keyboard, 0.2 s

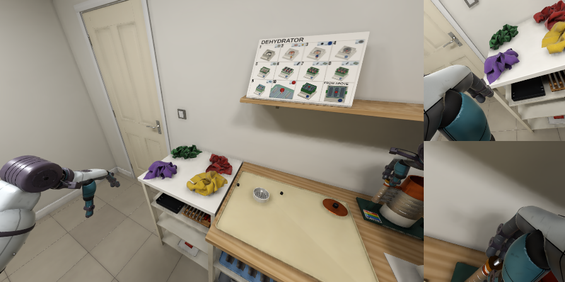R 822 462 489, 2 100 3, 69 -3 73, 17, tips 15 41 152, 35 78 154, 8 79 154. L -443 472 405, 0 100 0, -7 0 -100, 119, tips 21 14 152, 30 -130 154, 6 -130 154. Base. Camera 684, 0 47 88, 100 0 0

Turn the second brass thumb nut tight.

R> a1 e10 x17 B 0 0 -0.1
